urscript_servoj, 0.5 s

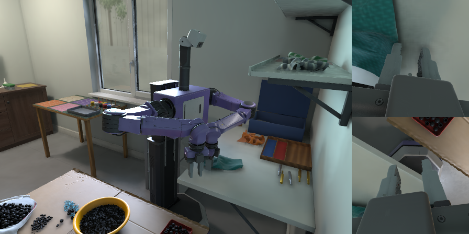R joints 145 80 35 131 -52 -102 111, 380 -307 111, 0 0 -100, -54 -84 0, 33. L joints 86 1 82 101 -62 -103 148, 324 -99 27, -2 5 -100, 27 -96 -6, 26. Torso joints 692. Base. Camera 842 -967 651, -62 71 -33, 75 67 2
servoj([2.5326, 1.3963, 0.6146, 2.2879, -0.9155, -1.7729, 1.9356]) # right
rq_move(166) # right
servoj([1.4970, 0.0165, 1.4265, 1.7552, -1.0765, -1.7973, 2.5865]) # left
rq_move(184) # left
set_torso([0.692])
set_base([0.000, 0.000, 0.0000])

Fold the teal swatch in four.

servoj([2.5331, 1.3948, 0.6151, 2.2895, -0.9146, -1.7730, 1.9380]) # right
servoj([1.6052, 0.0976, 1.5124, 1.8786, -0.9549, -1.8435, 2.6225]) # left
rq_move(148) # left
